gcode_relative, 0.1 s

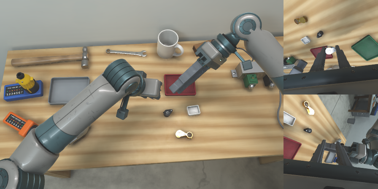R 631 123 172, -41 70 -59, -29 51 81, 36. L 644 200 101, 20 -33 -92, 28 92 -27, 34. Camera 332 257 840, 39 -3 -92, -7 -100 1

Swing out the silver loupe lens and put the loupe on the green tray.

T1 G91 G1 X-6.1 Y9.4 Z-7.1
T2 G91 G1 X-7.5 Y2.3 Z1.4 A0.2 B-4.5 C-7.6 S25.8
